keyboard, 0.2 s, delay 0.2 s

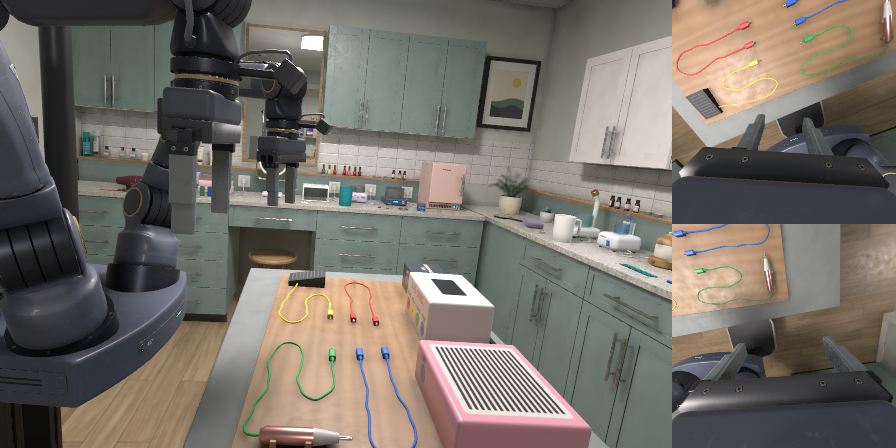R -136 83 447, 0 100 0, -1 0 -100, 110. L -101 119 841, 3 100 -2, -42 0 -91, 54. Base. Camera 1249, 1 19 98, 100 -8 0

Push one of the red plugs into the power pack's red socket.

L> d41 f35 w11 k1 e11 l1 x33
